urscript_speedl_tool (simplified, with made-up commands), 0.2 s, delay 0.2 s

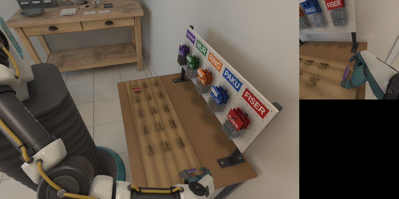R 165 654 242, -16 71 69, 98 0 22, 48, tips 15 4 125, 15 90 126, 6 44 74, -10 40 66, -22 39 59. Base. Camera 716, -1 71 70, 100 1 0

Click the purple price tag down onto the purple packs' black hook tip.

speedl(in_tool([-0.012, -0.002, 0.021, 0.00, 0.00, 0.00]), a=5)
rq_move(127)
set_thumb([0.000, 0.000, 0.000])
set_index([0.000, 0.000, 0.000])
set_middle([0.000, 0.000, 0.000])
set_ring([0.000, 0.000, 0.000])
set_little([0.000, 0.000, 0.000])
set_base([0.000, 0.000, 0.00])
